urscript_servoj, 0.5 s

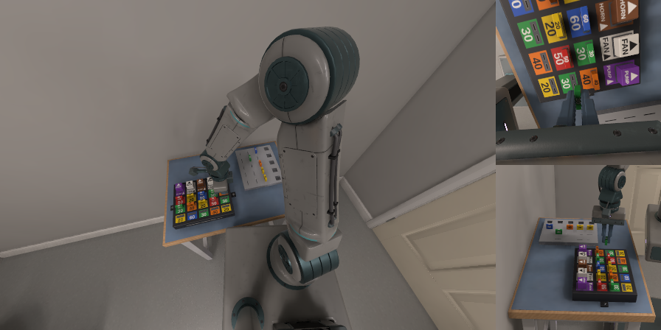R joints -17 20 28 134 -19 29 -34, 319 233 94, 0 0 -100, 100 7 0, 8. Torso joints 507. Camera -5 147 709, 59 -3 -81, -5 -100 0
servoj([-0.2950, 0.3407, 0.4893, 2.3474, -0.3316, 0.5138, -0.5874])
rq_move(237)
set_torso([0.507])

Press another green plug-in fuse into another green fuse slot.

servoj([-0.3249, 0.3981, 0.4775, 2.3721, -0.4065, 0.4427, -0.6204])
rq_move(255)
